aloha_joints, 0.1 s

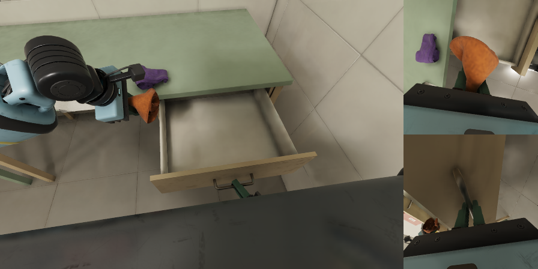R joints -10 20 -20 112 -149 -9 -113, 332 -154 676, 90 37 -21, -23 0 -97, 11. L joints 97 41 -66 120 62 -87 -21, 515 128 931, 40 -21 -89, -91 0 -41, 18. Torso joints 391. Base. Head -8 58. Camera 189 -10 1280, 52 -7 -85, -14 -99 0
[1.693, 0.714, -1.154, 2.090, 1.078, -1.518, -0.359, 0.16, -0.171, 0.341, -0.345, 1.949, -2.596, -0.155, -1.964, 0.10, 0.391, 0.000, 0.000, 0.000, -0.140, 1.014]

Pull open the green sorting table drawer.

[1.695, 0.715, -1.154, 2.094, 1.078, -1.519, -0.365, 0.08, -0.186, 0.348, -0.355, 1.947, -2.593, -0.165, -1.959, 0.00, 0.391, 0.000, 0.000, 0.000, -0.139, 1.012]
